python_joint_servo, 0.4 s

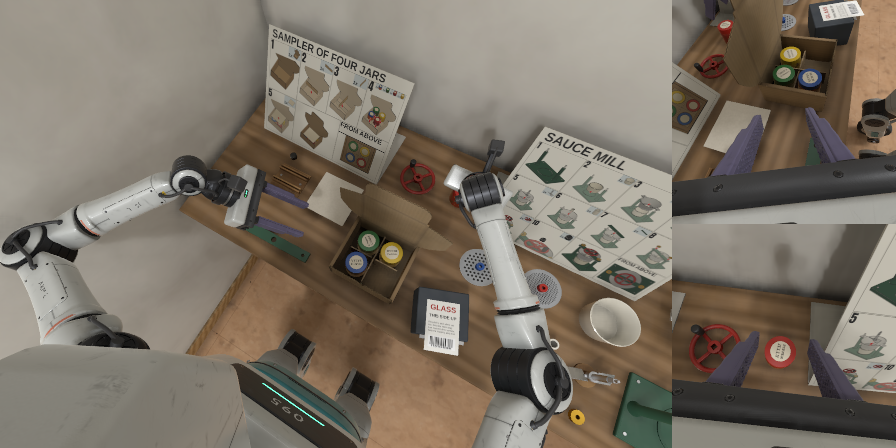R joints 73 12 -69 56 -138 69 45, 735 -114 896, 57 -2 -82, -3 -100 0, 72. L joints 26 76 -31 119 -76 56 -40, 428 212 935, 27 -66 -71, -93 -38 0, 63. Torso joints 353. Base. Camera 273 -30 1624, 25 22 -94, 50 -86 -6
right.servo_j([1.270, 0.207, -1.198, 0.972, -2.408, 1.199, 0.788])
right.gripper.move(0.072)
left.servo_j([0.460, 1.324, -0.540, 2.076, -1.318, 0.972, -0.705])
left.gripper.move(0.063)
torso.move(0.353)
base.move(0.000, 0.000, 0.000)

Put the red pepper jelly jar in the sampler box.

right.servo_j([1.244, 0.194, -1.209, 0.937, -2.422, 1.156, 0.789])
left.servo_j([0.464, 1.320, -0.543, 2.076, -1.324, 0.978, -0.698])
